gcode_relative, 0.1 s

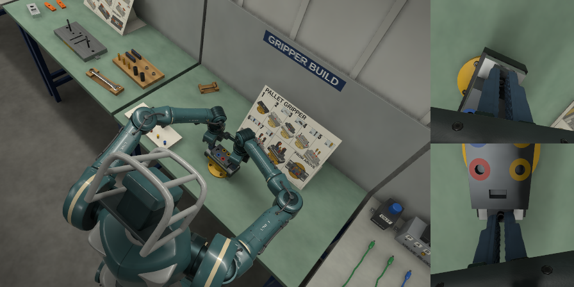R 531 -106 109, 0 1 -100, 100 -10 0, 8. L 573 31 108, 0 0 -100, 100 -10 0, 9. Base. Camera -185 -212 1253, 55 17 -82, 44 -89 11

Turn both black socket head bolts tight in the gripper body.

T1 G91 G1 X-1.1 Y1.0 Z0.0 A0.0 B0.0 C-12.3 S0.0
T2 G91 G1 X1.0 Y-1.0 Z0.0 A0.0 B0.0 C-12.2 S0.1
